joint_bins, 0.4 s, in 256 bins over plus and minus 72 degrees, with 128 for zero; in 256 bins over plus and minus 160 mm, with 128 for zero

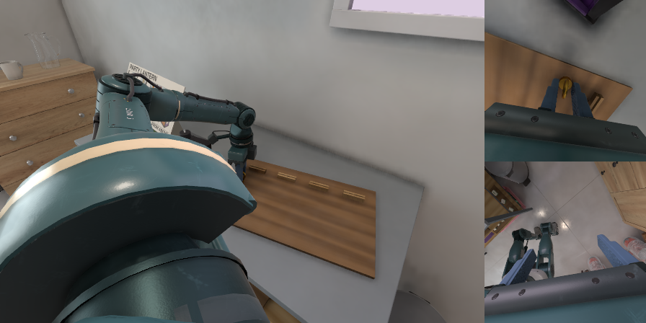R joints 169 83 -131 125 -59 115 -134, 270 -353 1143, 0 0 -100, 0 -100 0, 110. L joints 84 92 -106 83 93 -68 127, 325 607 835, -1 0 -100, 69 73 -1, 23. Torso joints 387. Base. Head 64 37. Camera 68 78 1330, 35 72 -60, 90 -44 0

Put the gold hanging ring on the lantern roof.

128 128 128 128 128 128 128 255 128 128 128 128 128 128 128 1 128 128 128 128 128 128
